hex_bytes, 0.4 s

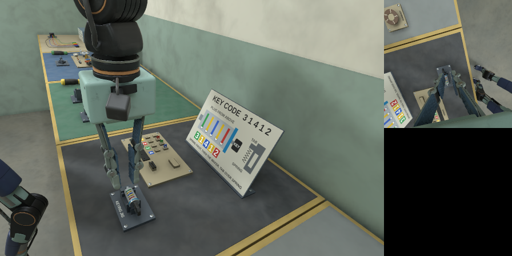R -97 283 320, 0 100 -1, -86 0 -52, 20. Camera 437, 4 49 87, 100 -9 0

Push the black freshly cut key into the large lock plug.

done
